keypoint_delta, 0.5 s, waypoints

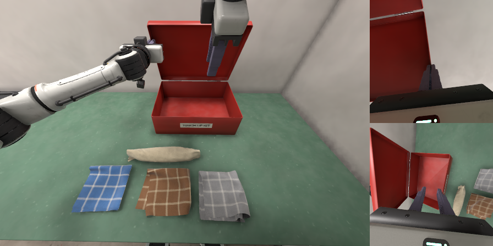R 76 147 373, 1 89 45, -2 45 -89, 37. L -135 152 605, 2 5 100, -100 0 2, 3. Base. Head 0 46. Camera 1278, 0 72 70, 100 0 0

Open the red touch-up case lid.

R487569472499528462499509444 L502489530496502500505502500 B500500500 E500501
